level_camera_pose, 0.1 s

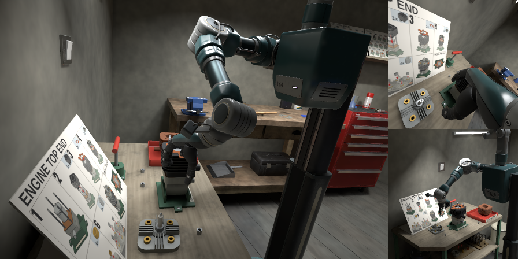R -10 284 521, -13 99 7, -66 -14 74, 72, tips 15 3 124, 23 91 126, 6 91 125, -10 40 66, -21 39 60. Base. Camera 1265, 4 30 95, 99 -12 0
R498571380487599507434486574072t500500500i500500500m500500500r500500500l500500500 B500500500

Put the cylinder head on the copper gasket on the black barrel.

R497581376485599504411485542073i500500499l501500500
